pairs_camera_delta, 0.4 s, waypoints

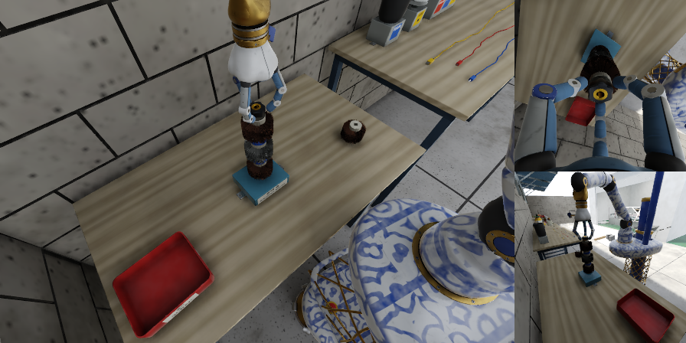R -2 -140 521, 5 55 83, 63 63 -46, 43, tips 0 -30 146, 26 15 146, -25 15 146. Base. Camera 669, -5 -55 -83

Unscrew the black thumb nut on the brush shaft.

rotation rx=+1.1 ry=+13.4 rz=+20.0 grip=+2 thumb thumb_x=+0 thumb_y=-1 thumb_z=+0 index index_x=+1 index_y=+1 index_z=+0 middle middle_x=+0 middle_y=+0 middle_z=+0 | base forward=+0 left=+0 turn_left=+0.0
